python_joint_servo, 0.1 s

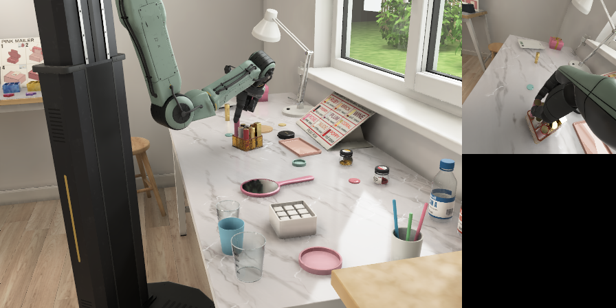R joints -61 6 105 39 -92 -28, 150 455 111, -35 -9 -93, -25 97 1, 4, tips 20 40 148, 21 72 150, 8 54 76, -14 51 68. Torso joints 675. Base. Camera 793 -1015 553, -39 85 -34, 91 41 -3
arm.servo_j([-1.066, 0.105, 1.837, 0.677, -1.614, -0.485])
arm.gripper.move(0.004)
arm.move_thumb(0.020, 0.040, 0.148)
arm.move_index(0.021, 0.072, 0.150)
arm.move_middle(0.008, 0.054, 0.076)
arm.move_ring(-0.014, 0.051, 0.068)
torso.move(0.675)
base.move(0.000, 0.000, 0.000)

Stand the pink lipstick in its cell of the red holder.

arm.servo_j([-1.067, 0.102, 1.831, 0.676, -1.606, -0.489])
arm.gripper.move(0.000)
arm.move_thumb(0.022, 0.058, 0.142)
arm.move_index(0.024, 0.053, 0.143)
arm.move_ring(-0.014, 0.050, 0.068)
